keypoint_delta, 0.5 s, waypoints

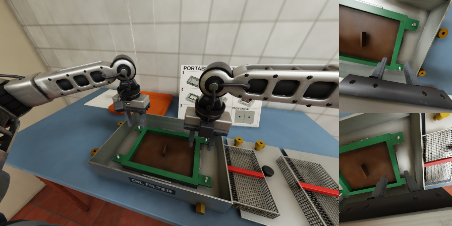R 98 289 234, 0 100 0, 97 0 -26, 46. L -127 290 333, 0 100 0, -97 0 25, 46. Base. Head 19 36. Camera 405, 0 58 81, 100 0 0

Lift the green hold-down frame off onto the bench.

R502580501497500499497501499 L501579499498499500498501501 B500500500
